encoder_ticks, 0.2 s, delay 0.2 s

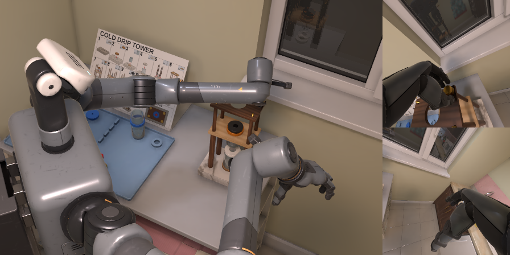R joints 79 94 -65 133 75 -69 64, 542 -224 1338, 0 0 -100, 100 0 0, 96, tips 17 -13 122, 29 106 123, 6 107 125, -18 107 121. L joints 55 27 -37 64 15 -94 83, 733 255 1159, 0 -2 -100, -57 -82 1, 31, tips 17 -23 124, 26 -70 125, 6 -71 125, -13 -40 65. Torso joints 868. Base. Camera -14 -780 2315, 30 62 -72, 91 -40 3
2948,3119,1306,3557,2897,1265,2774,96,17,-13,122,29,106,123,6,107,125,-18,107,121,2672,2357,1630,2776,2224,978,2989,31,17,-23,124,26,-70,125,6,-71,125,-13,-40,65,868,0,0,2048

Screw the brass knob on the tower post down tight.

2949,3117,1306,3558,2897,1263,2776,96,17,-13,122,29,106,124,6,107,125,-18,107,121,2761,2266,1627,2575,2195,901,3172,31,17,-23,124,26,-71,125,6,-70,125,-13,-40,67,868,0,0,2048
